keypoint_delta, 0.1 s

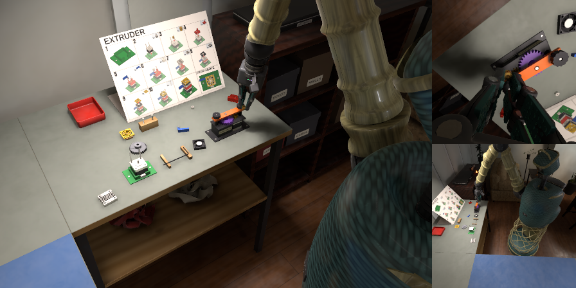R 118 768 1030, -9 98 15, -95 -13 28, 11. Base. Camera 895, 2 68 73, 100 -2 0

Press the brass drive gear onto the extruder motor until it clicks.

R482503480481496517500499499 B500500500
